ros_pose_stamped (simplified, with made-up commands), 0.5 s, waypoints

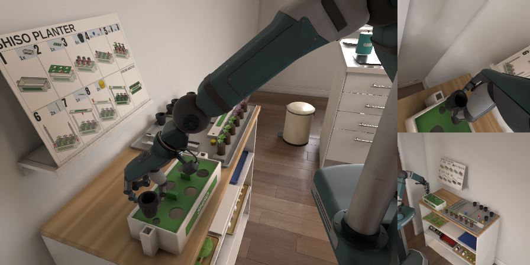R 17 598 1008, 7 1 -100, -15 99 0, 26, tips 16 19 125, 15 75 126, 6 45 62. Base. Camera -413 420 1438, 86 11 -51, 10 -99 -4
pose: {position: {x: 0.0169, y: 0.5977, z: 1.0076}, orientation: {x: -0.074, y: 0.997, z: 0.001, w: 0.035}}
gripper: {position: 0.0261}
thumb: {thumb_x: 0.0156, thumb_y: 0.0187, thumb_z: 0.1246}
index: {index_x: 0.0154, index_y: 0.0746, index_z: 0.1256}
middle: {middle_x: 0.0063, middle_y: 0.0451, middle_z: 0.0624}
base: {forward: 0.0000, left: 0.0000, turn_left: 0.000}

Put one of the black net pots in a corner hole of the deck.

pose: {position: {x: 0.0168, y: 0.5977, z: 1.0083}, orientation: {x: -0.073, y: 0.997, z: 0.001, w: 0.036}}
gripper: {position: 0.0107}
thumb: {thumb_x: 0.0167, thumb_y: 0.0293, thumb_z: 0.1233}
index: {index_x: 0.0165, index_y: 0.0635, index_z: 0.1233}
middle: {middle_x: 0.0064, middle_y: 0.0447, middle_z: 0.0627}
base: {forward: 0.0495, left: 0.0007, turn_left: 0.034}
